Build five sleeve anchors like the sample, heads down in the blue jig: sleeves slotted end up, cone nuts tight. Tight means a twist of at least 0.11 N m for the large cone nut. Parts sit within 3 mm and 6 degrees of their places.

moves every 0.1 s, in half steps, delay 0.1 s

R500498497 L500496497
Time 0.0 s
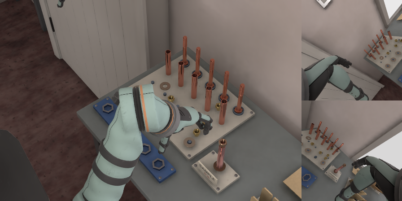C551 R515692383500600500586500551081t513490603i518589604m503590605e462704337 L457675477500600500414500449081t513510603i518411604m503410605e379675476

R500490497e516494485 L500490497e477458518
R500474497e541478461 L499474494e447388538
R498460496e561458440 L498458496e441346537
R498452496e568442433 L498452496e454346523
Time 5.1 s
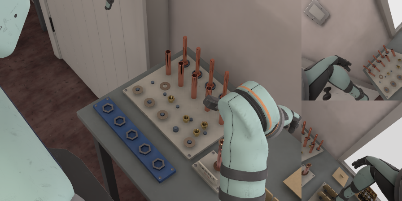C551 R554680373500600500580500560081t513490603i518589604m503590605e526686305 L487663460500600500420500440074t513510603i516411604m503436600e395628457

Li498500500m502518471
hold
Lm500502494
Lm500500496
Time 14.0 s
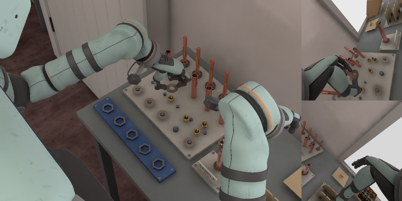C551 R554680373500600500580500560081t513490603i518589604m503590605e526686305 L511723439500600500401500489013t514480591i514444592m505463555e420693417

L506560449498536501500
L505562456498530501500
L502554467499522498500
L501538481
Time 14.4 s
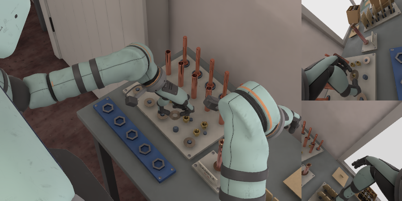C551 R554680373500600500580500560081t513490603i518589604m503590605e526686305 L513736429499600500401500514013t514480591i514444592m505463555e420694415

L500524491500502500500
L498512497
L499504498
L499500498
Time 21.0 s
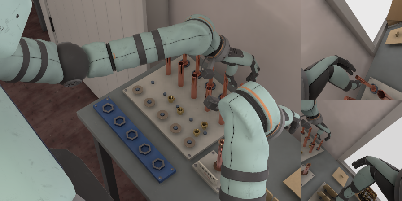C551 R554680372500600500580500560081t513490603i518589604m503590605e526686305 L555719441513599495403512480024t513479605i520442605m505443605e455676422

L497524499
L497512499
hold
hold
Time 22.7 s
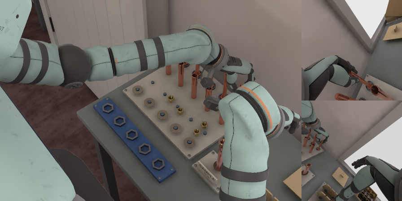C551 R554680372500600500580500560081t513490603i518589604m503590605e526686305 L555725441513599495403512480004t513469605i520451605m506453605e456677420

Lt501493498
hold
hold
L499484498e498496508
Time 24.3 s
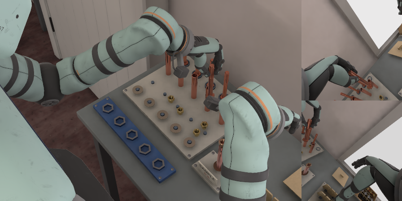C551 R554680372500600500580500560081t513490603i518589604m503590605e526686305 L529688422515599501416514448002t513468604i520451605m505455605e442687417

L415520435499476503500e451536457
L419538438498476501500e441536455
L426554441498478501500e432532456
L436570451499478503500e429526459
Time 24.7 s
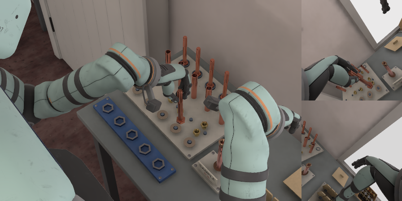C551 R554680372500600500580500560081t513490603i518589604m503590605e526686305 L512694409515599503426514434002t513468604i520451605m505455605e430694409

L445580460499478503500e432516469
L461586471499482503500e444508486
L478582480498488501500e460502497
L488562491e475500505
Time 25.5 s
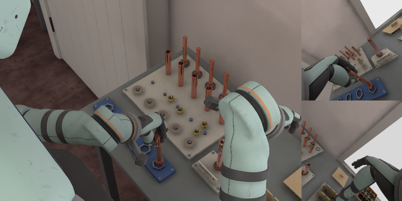C551 R554680373500600500580500560081t513490603i518589604m503590605e526686305 L501720401514599505438513422002t513468604i520451605m505455605e411698404

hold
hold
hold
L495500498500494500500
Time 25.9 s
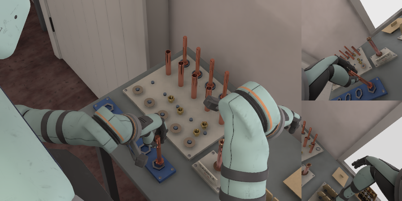C551 R554680372500600500580500560081t513490603i518589604m503590605e526686305 L501721401513599505438513422002t513468604i520451605m505455605e411698405

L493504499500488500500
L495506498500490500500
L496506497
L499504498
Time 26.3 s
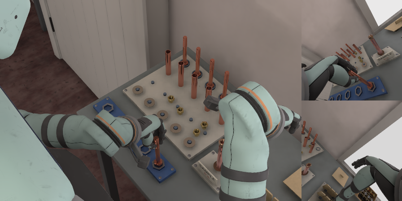C551 R554680372500600500580500560081t513490603i518589604m503590605e526686305 L500722401513599506443512419002t513468604i520451605m505455605e411699402

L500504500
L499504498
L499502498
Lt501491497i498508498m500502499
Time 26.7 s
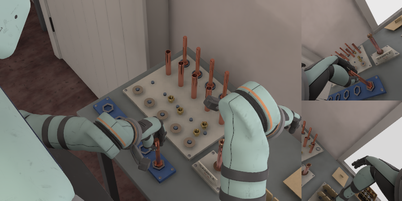C551 R554680373500600500580500560081t513490603i518589604m503590605e526686305 L500724401513599506443512419002t513468604i520451605m505455605e411699402

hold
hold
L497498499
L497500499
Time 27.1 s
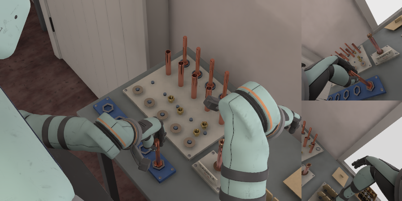C551 R554680372500600500580500560081t513490603i518589604m503590605e526686305 L500724401513599506443512419002t513468604i520451606m505455605e411699402

L497502499
hold
hold
Lt501493498i499506498
Lt500498499i500502499m500501499
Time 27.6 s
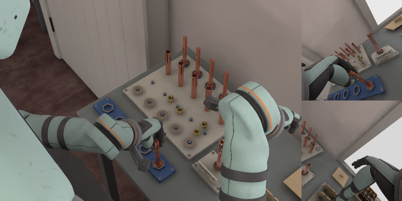C551 R554680372500600500580500560081t513490603i518589604m503590605e526686305 L500725401513599506443513419002t513468604i520451606m505455605e411699402

L500496500t500501500i500499500m500499500
L499494498t500501500i500498500m500498500
L499490498t500502500i499498500m500498500
L497484499t500502500i499498500m500497500
L497470499t500506500i500495500m500493500e505500497
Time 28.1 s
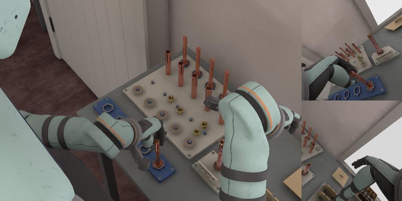C551 R554680372500600500580500560081t513490603i518589604m503590605e526686305 L500724401513599506443512419007t512470604i520449606m505453605e411699402

L499458498t500508500i500493499m500490500e510502494
L499464498
L499476498
L499486498i500499500
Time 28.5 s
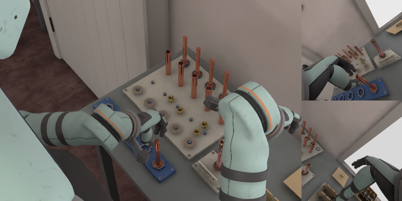C551 R554680372500600500580500560081t513490603i518589604m503590605e526686305 L500717401513599506443512419022t512478604i520443605m505444605e412699400

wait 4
Lm501500500
L498498501
hold
hold
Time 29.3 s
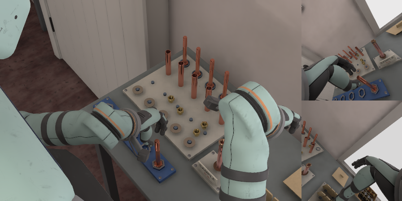C551 R554680372500600500580500560081t513490603i518589604m503590605e526686305 L500716401513599506443512419024t512479604i520442605m505443605e413699400

hold
Lt500501501i500498501
Lt500508501i499491502m499506497
Lt500519502i497480502m498518482
Lt501526500i496474499m499519469
Lt501525498i496478497m500513465
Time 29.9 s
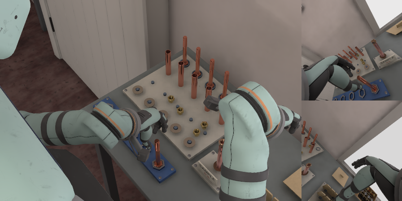C551 R554680372500600500580500560081t513490603i518589604m503590605e526686305 L500716401513599506443512419036t512490607i519429608m504454595e413699400

Li495487496
Lm501502489
Lm501501494
hold
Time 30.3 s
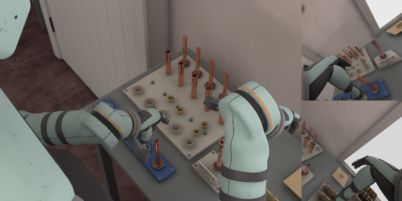C551 R554680372500600500580500560081t513490603i518589604m503590605e526686305 L500716401513599506443512419058t513510604i513414605m505463566e413699400

Lm500500497
hold
Lt500496501i500501500
L500488500499502498500t500489501i500507500
L504478503498506497500t500484501i500511500
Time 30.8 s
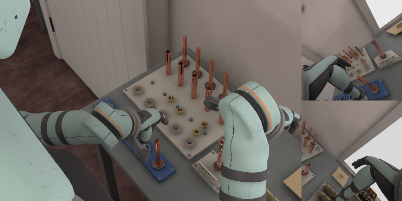C551 R554680372500600500580500560081t513490603i518589604m503590605e526686305 L500716401513599506443512419056t513509604i513416606m505463562e413699400

L517476514494516494500
L530482525488526491500t500489500i500509499
L536496532485532490500i500506500e499466592
L537510534485534490500t500494500i500505500
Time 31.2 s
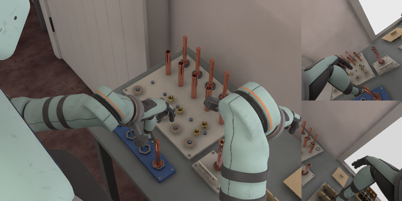C551 R554680372500600500580500560081t513490603i518589604m503590605e526686305 L505712404518598497432511427034t513493605i513428605m505463562e414697407

L536518532485534490500t500498500
L534524529483534491500t500497500i500505500
L531530526483534491500t500497500
L530536525482534492500
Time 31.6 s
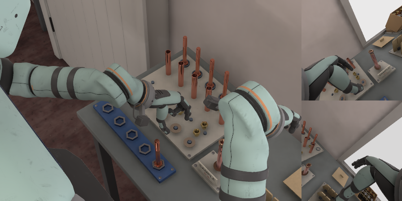C551 R554680373500600500580500560081t513490603i518589604m503590605e526686305 L514717411522596481416508446028t513489605i513433605m505463562e413688425

L526540522482534492500t500501500i500501500
L522544520481534495500t500499500i500502500
L518548515482534496500t500495499i500506499m500500499
L514550513482534496500t499500500i499500500m500500501
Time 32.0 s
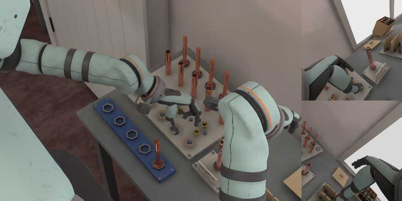C551 R554680373500600500580500560081t513490603i518589604m503590605e526686305 L519727415518591463405506468025t513488605i513436605m505463562e416679436

L510548513485526497500t500499500i500498500m500500501
L506544510490518499500m500500501
L502534503
L500520500
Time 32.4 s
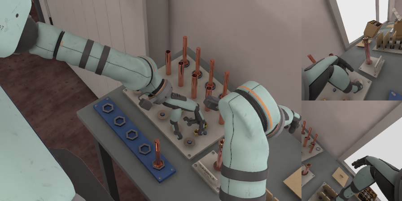C551 R554680373500600500580500560081t513490603i518589604m503590605e526686305 L521737417512587451401505485024t513486605i513435605m505463563e426671442

L497510499
hold
hold
L500508496500502500500
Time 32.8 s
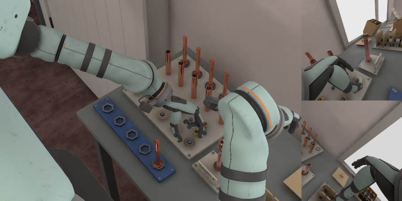C551 R554680373500600500580500560081t513490603i518589604m503590605e526686305 L521740417512587451401505485024t513486605i513435605m505463563e427673441

L500518496
L498518497
L499514498
L499508498
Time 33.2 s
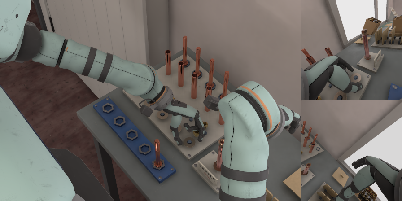C551 R554680373500600500580500560081t513490603i518589604m503590605e526686305 L521744416512586451401505486024t513486605i513435605m505463563e428675439

hold
Lt499500500
hold
Lt499497500i500502500
Lt499495500i500505500
hold
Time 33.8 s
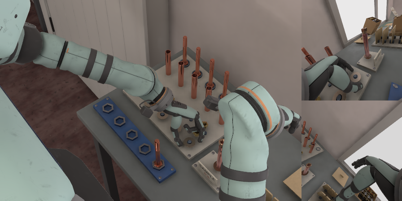C551 R554680373500600500580500560081t513490603i518589604m503590605e526686305 L521744417512586451401505486023t514485605i513436605m505463563e428675438

Lt499495500i500505500
Lt498496500i499504500
Lt498496500i499504500
Lt498495500i500505500
Lt498495500i500505500
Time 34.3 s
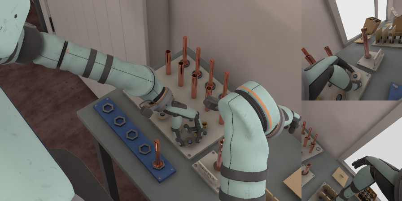C551 R554680373500600500580500560081t513490603i518589604m503590605e526686305 L521744417512586451401505486016t514481605i512442605m505464563e428675438

Lt499496499i501503499m500500499
Lt499495499i501504499m500500497
Lt499493499i501506499
Lm500500497
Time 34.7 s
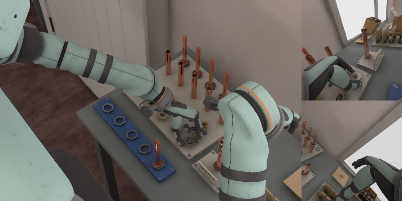C551 R554680373500600500580500560081t513490603i518589604m503590605e526686305 L521744417512586451401505486014t514480605i513443605m505463562e428675438

Lm500500497
hold
hold
hold
L499496498
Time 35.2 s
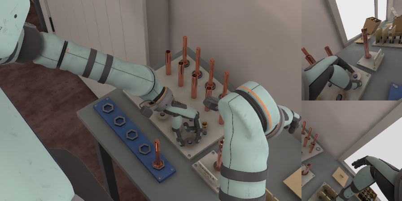C551 R554680373500600500580500560081t513490603i518589604m503590605e526686305 L521744417512586451401505486014t515480605i513443606m505463558e428675438

L499492498
L499488498
L498474497e501480518
L497458495e499470526
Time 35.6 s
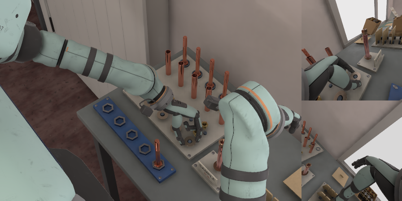C551 R554680373500600500580500560081t513490603i518589604m503590605e526686305 L521743417512587451401505486014t513480605i513443606m505463558e428675439

L489436492500502500500e485464531
L481418486e473460534
L468412476500502500500e462462530
L456412467t501494498e455468525
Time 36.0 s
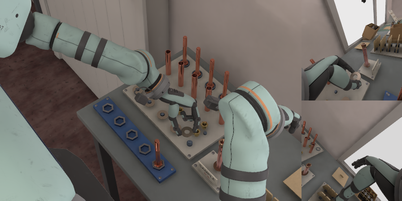C551 R554680373500600500580500560081t513490603i518589604m503590605e526686305 L518728415511587452401505486014t513480605i513443606m505463558e424667446

L444422458498504501500e448476518
L440434454e447484511
L442458454e452492504
L451482461
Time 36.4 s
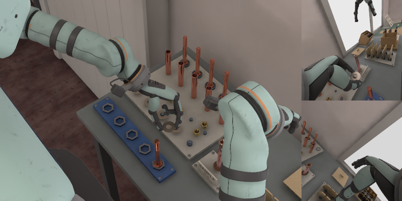C551 R554680373500600500580500560081t513490603i518589604m503590605e526686305 L507713406511587451401505488014t514480605i513443606m505463558e412661450

L469500474
L486514487500502500500
L495514496
L499508498
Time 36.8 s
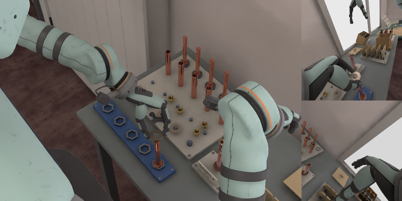C551 R554680373500600500580500560081t513490603i518589604m503590605e526686305 L501714402510587451401505488014t514480604i513443606m505463558e407663449

L499504498
hold
hold
hold
L500504496
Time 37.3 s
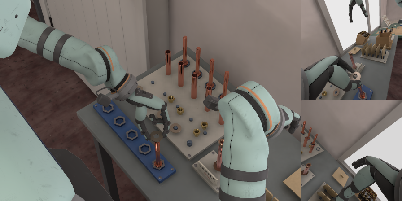C551 R554680373500600500580500560081t513490603i518589604m503590605e526686305 L501715402510587451401505489014t514480604i513443606m505463558e407663448

L500512496
L500512496
L501508497
L499508498
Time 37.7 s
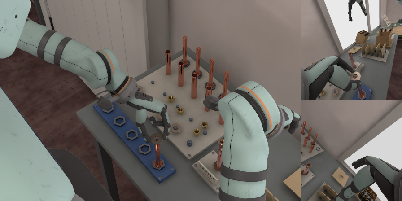C551 R554680373500600500580500560081t513490603i518589604m503590605e526686305 L501718402510587451401505489014t514480604i513443606m505463558e407665448

L499508498
L499512498
L499520498
L499534498
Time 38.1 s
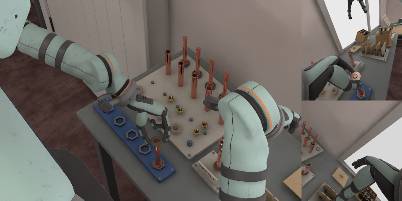C551 R554680373500600500580500560081t513490603i518589604m503590605e526686305 L501721402510587451401505489014t514480604i513443606m505463558e407666447

L498548497
L498552497
L499552498
L499554498
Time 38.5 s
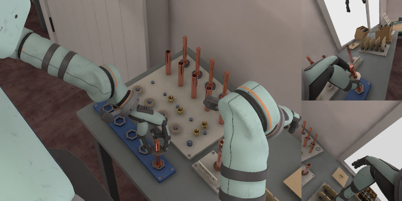C551 R554680373500600500580500560081t513490603i518589604m503590605e526686305 L501731402510586451401505489013t514479604i513443606m505463558e408670444

L501550497
L500536500
L499522498
L499512498
